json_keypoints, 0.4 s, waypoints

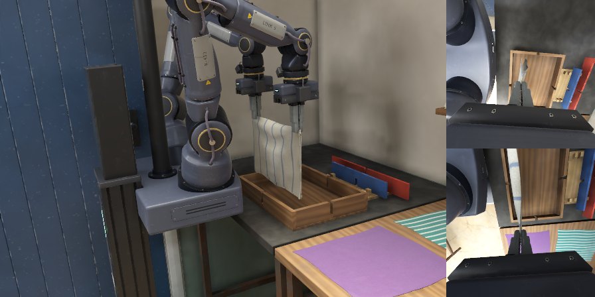R 294 -254 276, 0 0 -100, 100 0 0, 2. L 294 -8 275, 0 0 -100, 100 0 0, 2. Base. Camera -278 -1183 523, 34 90 -26, 92 -38 -8
{"right": {"points": [293.8, -254.3, 395.7, 283.2, -254.4, 275.6, 305.3, -254.4, 275.7]}, "left": {"points": [294.2, -8.4, 395.5, 305.2, -7.8, 275.5, 283.1, -7.9, 275.5]}, "base": [0.0, 0.0, 0.000]}

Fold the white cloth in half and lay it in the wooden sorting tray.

{"right": {"points": [294.6, -252.6, 395.0, 285.1, -252.8, 275.0, 305.1, -252.8, 275.1]}, "left": {"points": [295.0, -6.9, 395.0, 305.1, -6.2, 275.0, 285.1, -6.3, 275.0]}, "base": [-0.1, 0.0, 0.000]}
